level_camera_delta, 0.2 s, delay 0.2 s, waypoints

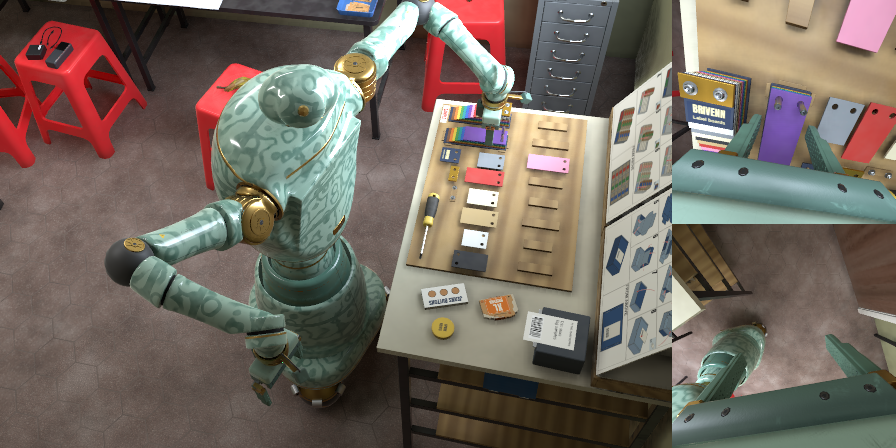R -254 1473 652, 0 100 0, -52 0 -86, 110. L 284 1652 1450, 0 100 0, -25 0 -97, 62. Base. Camera 1701, -8 82 57, 100 9 0

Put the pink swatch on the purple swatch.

R500500500 L530460480500499500500 B500500500
